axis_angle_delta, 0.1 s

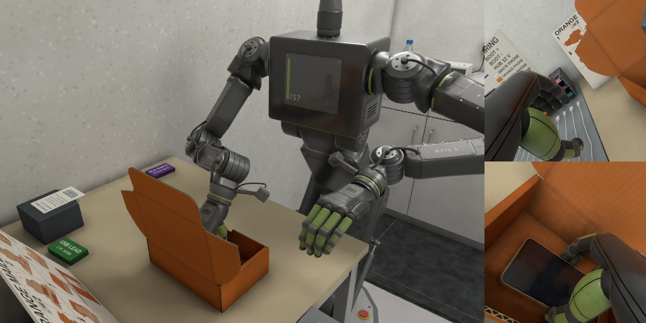R 512 -10 817, 1 0 -100, 100 -3 1, 69, tips 14 4 125, 23 88 126, 7 88 125, -10 42 56, -22 42 51. L 459 224 941, 52 -10 -85, -83 16 -53, 52, tips 15 -14 124, 21 -80 125, 4 -81 125, -12 -81 122, -27 -83 109. Base. Camera 985 472 1402, -70 -56 -44, -62 79 -2

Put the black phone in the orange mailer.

right position: 0.0 0.0 0.0; rotation: 0.95 -0.30 0.02 0.1; gripper: 7.1; thumb: 0.0 -0.2 0.0; index: 0.0 0.2 0.0; middle: 0.0 0.2 0.0; ring: 0.0 0.0 0.1; little: 0.1 -0.1 0.1
left position: 0.0 0.0 0.0; thumb: 0.0 0.0 0.0; index: 0.0 0.1 0.0; middle: 0.0 0.0 0.0; ring: 0.0 0.0 0.0; little: 0.0 0.0 0.0
base: 0.0 0.0 0.0
